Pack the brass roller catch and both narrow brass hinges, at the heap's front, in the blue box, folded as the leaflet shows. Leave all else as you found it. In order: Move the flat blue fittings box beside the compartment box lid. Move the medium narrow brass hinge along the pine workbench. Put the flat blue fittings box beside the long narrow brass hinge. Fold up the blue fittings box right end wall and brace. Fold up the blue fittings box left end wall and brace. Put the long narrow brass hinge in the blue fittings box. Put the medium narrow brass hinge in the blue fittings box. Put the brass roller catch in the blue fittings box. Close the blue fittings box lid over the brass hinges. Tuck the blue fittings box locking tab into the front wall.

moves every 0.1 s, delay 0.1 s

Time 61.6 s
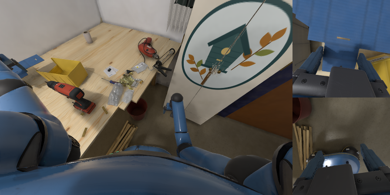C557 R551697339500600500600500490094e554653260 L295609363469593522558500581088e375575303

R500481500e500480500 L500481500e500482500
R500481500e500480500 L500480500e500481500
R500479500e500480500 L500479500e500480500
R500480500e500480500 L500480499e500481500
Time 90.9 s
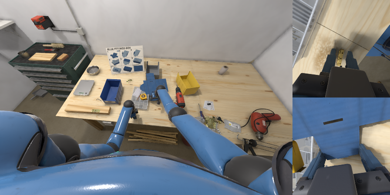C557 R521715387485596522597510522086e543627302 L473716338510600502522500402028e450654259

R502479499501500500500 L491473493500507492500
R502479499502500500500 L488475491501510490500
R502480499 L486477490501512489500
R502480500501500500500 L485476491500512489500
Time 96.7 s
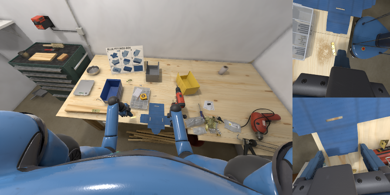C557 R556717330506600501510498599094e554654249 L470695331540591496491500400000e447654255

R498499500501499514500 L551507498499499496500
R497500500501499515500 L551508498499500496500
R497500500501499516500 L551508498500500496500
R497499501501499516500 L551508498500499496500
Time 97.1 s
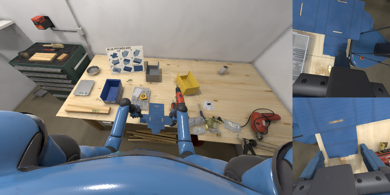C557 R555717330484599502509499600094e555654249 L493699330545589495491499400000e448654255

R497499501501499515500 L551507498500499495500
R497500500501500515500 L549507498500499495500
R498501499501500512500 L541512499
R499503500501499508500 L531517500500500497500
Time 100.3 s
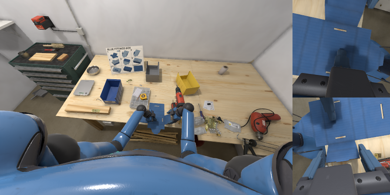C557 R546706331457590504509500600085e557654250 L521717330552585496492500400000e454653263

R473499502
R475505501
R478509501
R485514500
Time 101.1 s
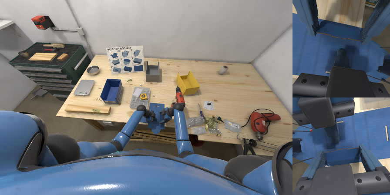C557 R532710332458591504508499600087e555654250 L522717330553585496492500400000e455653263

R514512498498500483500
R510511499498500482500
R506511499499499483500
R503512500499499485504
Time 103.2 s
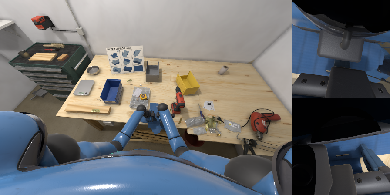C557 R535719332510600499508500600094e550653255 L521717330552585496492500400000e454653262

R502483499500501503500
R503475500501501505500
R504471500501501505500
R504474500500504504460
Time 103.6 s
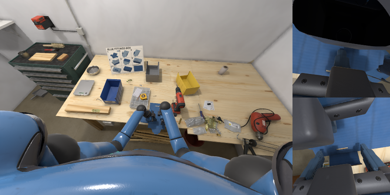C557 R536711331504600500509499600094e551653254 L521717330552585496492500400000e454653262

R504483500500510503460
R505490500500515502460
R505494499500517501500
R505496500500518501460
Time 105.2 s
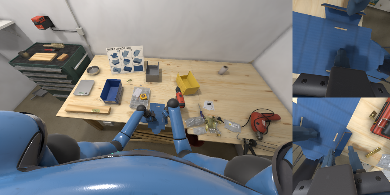C557 R544701330500600500588500547036e553653252 L521717330552585496492500400000e454653262

R505498501500518500500
R505499501500517500500
R505499500500517500500
R505498499500518500500
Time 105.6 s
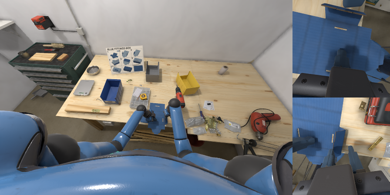C557 R546700330500600500598500522036e553653251 L521717330552585496492500400000e454653262

R504498500500518500500
R504499500499516500500
R504499500499513500500
R502499500500509500500
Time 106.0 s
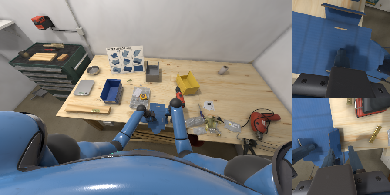C557 R548699330500600500600500496036e554654251 L521717330552585496492500400000e454653263

hold
hold
R497507501500500500503
R494513501500501500500
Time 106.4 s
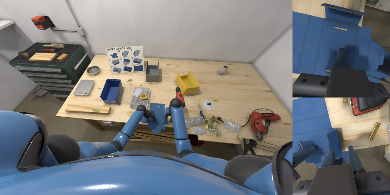C557 R548699330500600500600500490036e554654251 L521717330552585496492500400000e454653263

R493513500
R494511501
R494512501
R494513501
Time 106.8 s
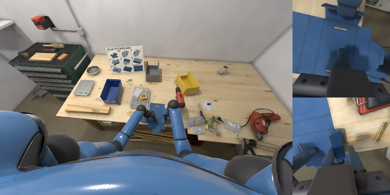C557 R545705330500600500599500489039e553654251 L521717330552585496492500400000e454653262

R496514501
R498515501
R500515500
R501514500
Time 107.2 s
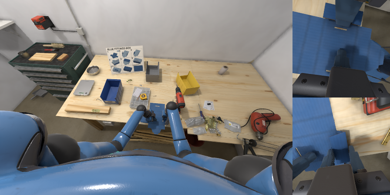C557 R544711330500600500599500489039e553654251 L521717330552585496492500400000e454653262

R502513500
R502511500
R501507500
hold
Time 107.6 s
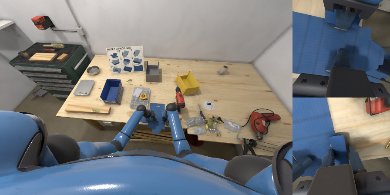C557 R544717330500600500599500489039e553654251 L521717330552585496492500400000e454653262

hold
R500500501500500500493
hold
hold
R501500500500500500504
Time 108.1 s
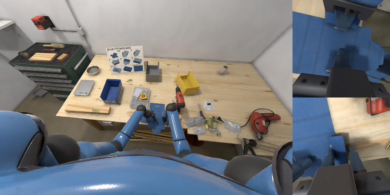C557 R544717330500600500599500489039e553654251 L521717330552585496492500400000e454653263

R501500500500500500493
hold
hold
R500501500500500500504
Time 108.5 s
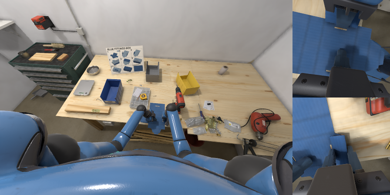C557 R544717330500600500599500489033e553654251 L521717330552585496492500400000e454653262

hold
R500501501500500500493
hold
hold
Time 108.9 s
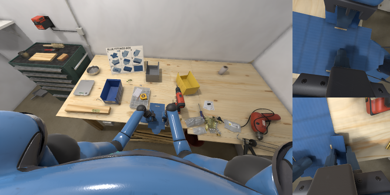C557 R544717330500600500599500489027e553654251 L521717330552585496492500400000e454653263

R500500500500500500493
R500500500500500500493
hold
R500501500499500500493
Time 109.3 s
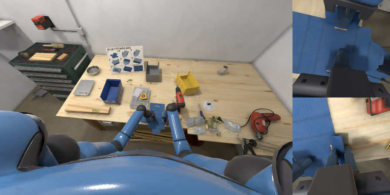C557 R544717330500600501599500489020e553654250 L521717330552585496492500400000e454653262

R500500500499500500504
hold
R501501501500500499504
R499501501
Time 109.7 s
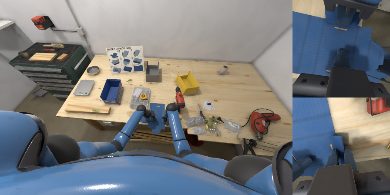C557 R544717330498600500599501490018e553654251 L521717330552585496492500400000e454653262

R496501501
R494501502
R494502502500500499504
R493503502500500500500
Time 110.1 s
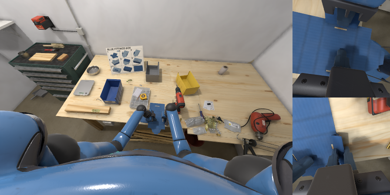C557 R543716330500600500599500490017e553654251 L521717330552585496492500400000e454653263

R492503502500500501504
hold
hold
R496503501500500500504
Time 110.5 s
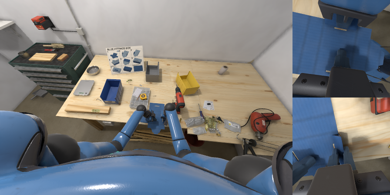C557 R542716330500600500599500490016e552653252 L521717330552585496492500400000e454653263

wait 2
R496503501500501500506
hold
R496503501500500501500
R495502500
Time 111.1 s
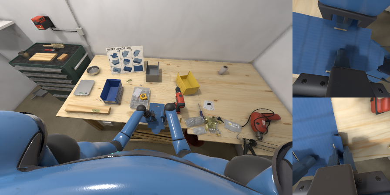C557 R542716330500600500599500489016e552653252 L521717330552585496492500400000e454653263

R494502500
hold
hold
hold
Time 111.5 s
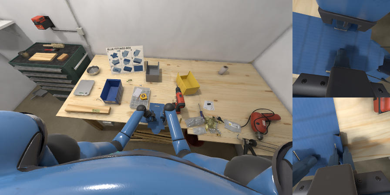C557 R541716330500600500599500489013e553653251 L521717330552585496492500400000e454653262

R498501500500500500521
hold
hold
hold
hold
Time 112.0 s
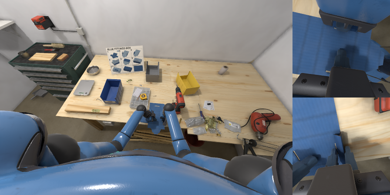C557 R540716330500600500599500489028e552654251 L521717330552585496492500400000e454653262

hold
R501493501 L499497500500500500540
R501482502 L498486500500500501540
R500476502501498501500 L488480503500500502540
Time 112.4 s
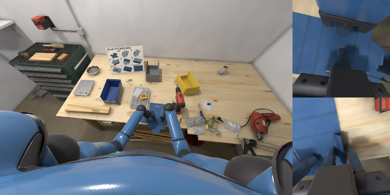C557 R540715330500600500599500489034e552653251 L521717329552585496492500400000e454653262

R498478501502494502500 L470485507500501503540
R496484501503490502466 L458490510501502504540
R495491501504487503500 L455493511501502504540
R495496501505485504500 L457495510500501504540
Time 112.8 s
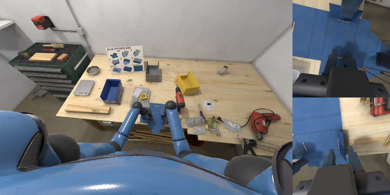C557 R539706331498600503600503498034e553654250 L509710332548587496491500400030e452654261

R495498501505484504500 L463497508500501504540
R495499500505484504500 L475498506500501503535
R495500500505484504500 L489499503
R495500500505484504500 L498500501500500501500
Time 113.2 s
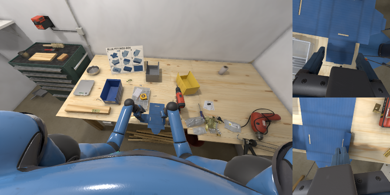C557 R537705331490599509597508522000e553654247 L494708336544590495489500401088e450654261

R494499500505484504500
R494500499505484504500
R494500499505484504500
R494500499505484504500
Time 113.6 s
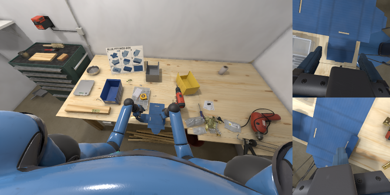C557 R535705331481597513588511547000e554654244 L493708336543590495489500401094e450654261

R494500500505484504500
R494500500505484504500
R494500500505484504500
R495500500505484504500
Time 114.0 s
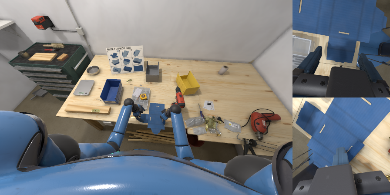C557 R532705331472595514573511568000e554654243 L493708336543590495489500401094e450654261

R495500499505484504500
R494499499505484504500
R494499499505484504500
R494499499505485504500
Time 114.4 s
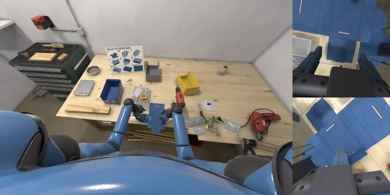C557 R529705331463592513553509584000e554654243 L493708336543590495489500401094e450654261

R494500498505485504500
R495500498505484504500
R495499499505484504500
R495500499504485504500
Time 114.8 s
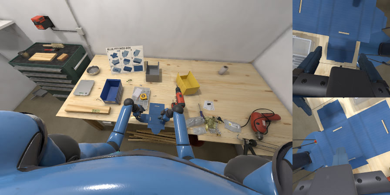C557 R527705330454588510530505595000e554654244 L493708336543590495489500401094e450654261

R495500498504487503500
R497500499503492502500
R499499500501497501500
hold
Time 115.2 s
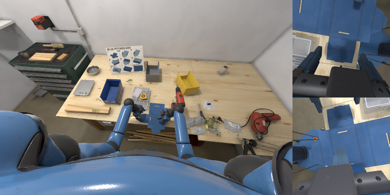C557 R525705329448585506512500599000e554654246 L493708336543590495489500401094e450654261

R500500500500500500500
hold
R500505499 L500505499
R500514499 L499515499
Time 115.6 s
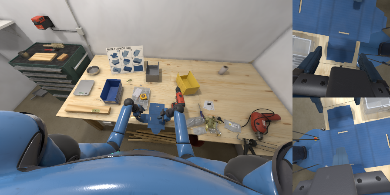C557 R525705330448585506511500599000e555654246 L493709336543590495489500401094e450654261

R500520498 L499520498
R500521499 L500517499
R500519499 L501514499
R500513500 L501511500
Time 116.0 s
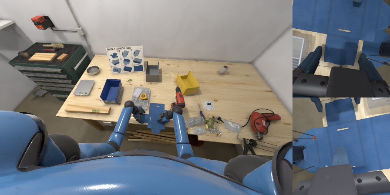C557 R525714329448585506511500599000e555654246 L493716335543590495489500401094e450654261

R500509500 L500507500
R500509499
R500507500
hold
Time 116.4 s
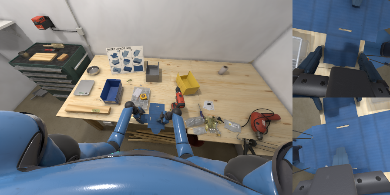C557 R525718329448585506511500599000e554654247 L493718336543590495489500401093e450654262

L500504499500500500481
hold
hold
hold
hold
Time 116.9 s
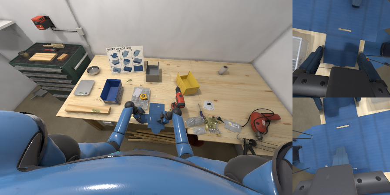C557 R525718329448585506511500599000e555654247 L493718336543590495489500401085e450654262

hold
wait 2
L501497500
L503490500
L506483499
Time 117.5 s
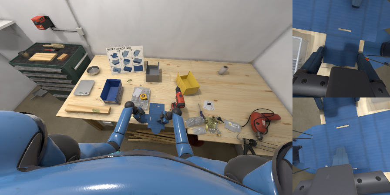C557 R525717329448585506511500599000e555654247 L493717336543590495489500401085e450654262

L509480499
L513480498
L517480498
L522483498
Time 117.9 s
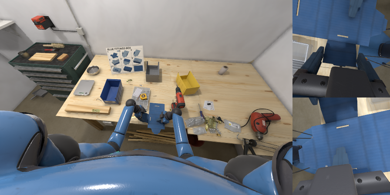C557 R525717329448585506511500599000e555654247 L497708335543590496490500401085e451654261

L525487498
L526492497
L526498497
L524504498
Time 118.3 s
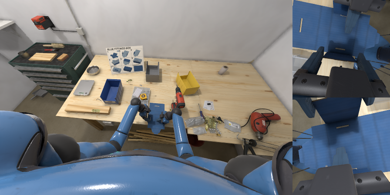C557 R525717329448585506511500599000e555654247 L508703334543590496489500401084e452653263

L521509498
L514514499
L505518500500500501500
L494519501500500505500
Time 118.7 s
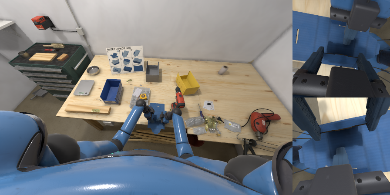C557 R525718329448585506511500599000e554654247 L516707334544590496489501401085e455653265

L486518502500499510500
L485515502501499514500
L487511501502500517500
L490509501502500518500
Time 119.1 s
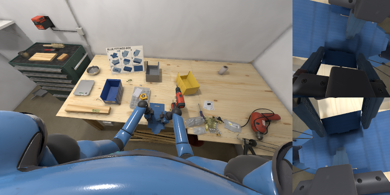C557 R525717329448585506511500599000e555654247 L512713334529596497490500401085e456653266

L494509501502500517500
L497510500502501514500
L499511500501501511500
L500512500500500509500
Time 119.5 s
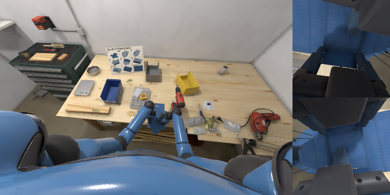C557 R525718330448585506511499599000e554654248 L510715335506600500490501401085e460651269

L502511500500500507500
L503510500500500505500
L503510500500500504500
L504509499500500503500
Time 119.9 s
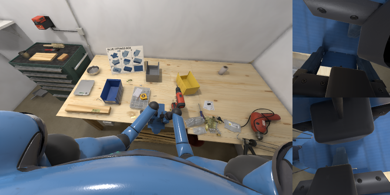C557 R525718330448585506511500599000e555654248 L511717334494600501490500401085e465650272

L504508499500500503500
hold
L503507500
L502507500499501499500
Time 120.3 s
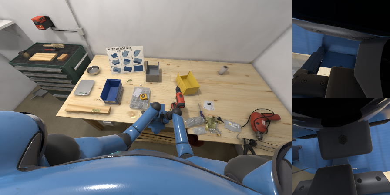C557 R525718330448585506511500599000e555654247 L511717334489599502490501401084e467649273

hold
hold
L501504500
L499502500
L497501500
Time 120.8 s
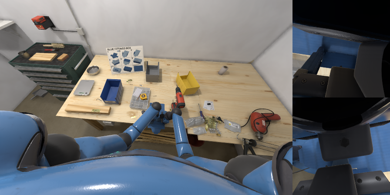C557 R525717330448585506511500599000e555654247 L511717334489599501490500401084e467649273

L496501500
L496501500
L497502500
L499504500
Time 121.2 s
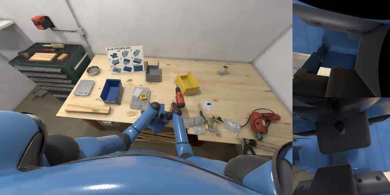C557 R525717329448585506511500599000e555654247 L510717334490599501490500401084e466650272

L500505499
hold
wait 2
L501504500
L502504500
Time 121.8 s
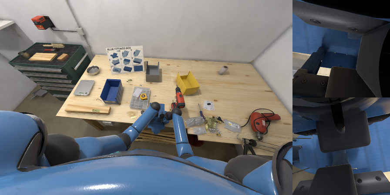C557 R525718329448585506511500599000e555654247 L510717334490599501490500401084e466650272

L503504500
L504504500
hold
hold
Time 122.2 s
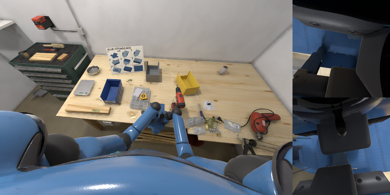C557 R525718329448585506511500599000e555654247 L511717334489599502490500401084e467649273

hold
L504503500499500494500
L503502500498500488500
L503501500498500484500
R500502500 L502500500498500484500
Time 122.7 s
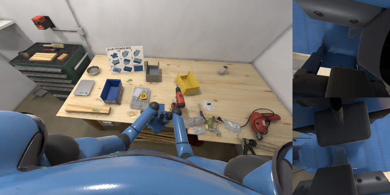C557 R525717329448585506511500599000e555654247 L511717334497600501490500401084e464650271

R500496500 L501499500498500486500
R500487500 L500499501498500488500
R503476501500499500500 L499500501499500493500
R506468500 L499501500499500498500
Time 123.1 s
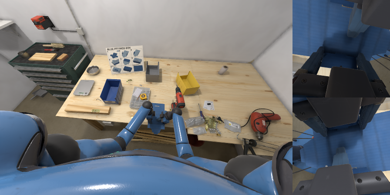C557 R525715329448585506511500599000e554654246 L511716334518598498490500401084e458652267

R512465498499505499500 L499499501495500500500
R517467496499511497500 L499497501490500501500
R518474494499515497500 L500496502487500501500
R518482493498517497500 L500496502485500501500
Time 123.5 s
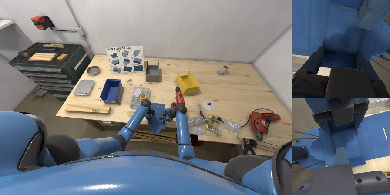C557 R530700328451587509519500598000e555654243 L511715334519598491490493401084e460651270

R518487494498517497500 L500496503484500502500
R517490496498517497534 L500496503483500502500
R517493498498517497500 L500496504484500501500
R517496500498517498500 L500497504484500501500
